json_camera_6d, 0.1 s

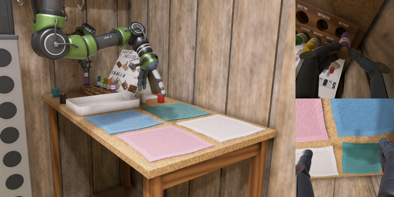R 17 -37 1141, 13 94 32, -58 -19 80, 126, tips 0 -75 146, 12 74 147, -12 74 147. L -393 -193 1763, 9 97 24, -76 -9 64, 14, tips 0 15 145, 12 -16 147, -12 -16 146. Base. Camera 1167, 1 -97 -22
{"right": {"position": [0.017, -0.037, 1.141], "rotation": [-0.806, 0.290, -0.516, -0.576, -0.187, 0.796], "gripper": 0.126, "thumb": [0.000, -0.075, 0.146], "index": [0.012, 0.074, 0.147], "middle": [-0.012, 0.074, 0.147]}, "left": {"position": [-0.393, -0.193, 1.763], "rotation": [-0.644, 0.240, -0.726, -0.760, -0.093, 0.643], "gripper": 0.014, "thumb": [0.000, 0.015, 0.145], "index": [0.012, -0.016, 0.147], "middle": [-0.012, -0.016, 0.146]}, "base": [0.000, 0.000, 0.000]}

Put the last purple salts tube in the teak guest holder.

{"right": {"position": [0.017, -0.037, 1.141], "rotation": [-0.806, 0.291, -0.516, -0.576, -0.188, 0.795], "gripper": 0.126, "thumb": [0.000, -0.075, 0.146], "index": [0.012, 0.074, 0.147], "middle": [-0.012, 0.074, 0.147]}, "left": {"position": [-0.364, -0.196, 1.782], "rotation": [-0.748, 0.228, -0.623, -0.655, -0.103, 0.749], "gripper": 0.000, "thumb": [0.000, 0.004, 0.141], "index": [0.012, -0.005, 0.143], "middle": [-0.012, -0.006, 0.143]}, "base": [0.000, 0.000, 0.000]}
